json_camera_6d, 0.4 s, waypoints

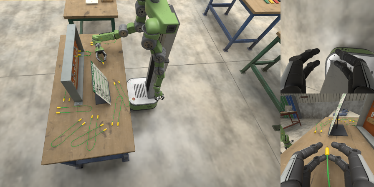R -385 -335 1538, 31 94 -15, -93 27 -24, 22, tips 18 -19 146, 18 19 147, -18 9 143, -18 -9 143. L 236 62 1857, 21 54 81, -97 22 10, 40, tips 18 28 147, 18 -28 147, -18 -28 147, -18 28 147. Base. Camera 2112, 8 -49 -87
{"right": {"position": [-0.385, -0.335, 1.538], "rotation": [0.188, -0.210, -0.960, -0.933, 0.267, -0.241], "gripper": 0.022, "thumb": [0.018, -0.019, 0.146], "index": [0.018, 0.019, 0.147], "middle": [-0.018, 0.009, 0.143], "ring": [-0.018, -0.009, 0.143]}, "left": {"position": [0.236, 0.062, 1.857], "rotation": [0.125, 0.809, -0.574, -0.970, 0.220, 0.100], "gripper": 0.040, "thumb": [0.018, 0.028, 0.147], "index": [0.018, -0.028, 0.147], "middle": [-0.018, -0.028, 0.147], "ring": [-0.018, 0.028, 0.147]}, "base": [0.000, 0.000, 0.000]}

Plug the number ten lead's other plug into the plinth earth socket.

{"right": {"position": [-0.404, -0.319, 1.485], "rotation": [0.082, -0.106, -0.991, -0.996, -0.030, -0.080], "gripper": 0.022, "thumb": [0.018, -0.019, 0.146], "index": [0.018, 0.019, 0.146], "middle": [-0.018, 0.002, 0.140], "ring": [-0.018, -0.002, 0.140]}, "left": {"position": [0.236, 0.062, 1.857], "rotation": [0.125, 0.809, -0.574, -0.970, 0.221, 0.100], "gripper": 0.040, "thumb": [0.018, 0.028, 0.147], "index": [0.018, -0.028, 0.146], "middle": [-0.018, -0.028, 0.146], "ring": [-0.018, 0.028, 0.146]}, "base": [0.000, 0.000, 0.000]}
